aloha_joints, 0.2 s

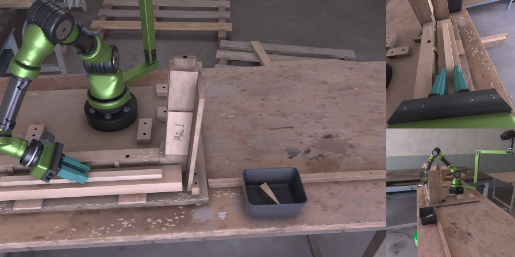R joints 53 38 -31 117 25 99 -16, 189 -245 65, 55 55 -63, 70 -71 0, 19. Camera 838 -536 834, -49 54 -68, 75 66 -1
[0.931, 0.663, -0.541, 2.041, 0.435, 1.731, -0.273, 0.20]

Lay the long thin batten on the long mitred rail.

[0.932, 0.666, -0.540, 2.041, 0.437, 1.730, -0.274, 0.38]
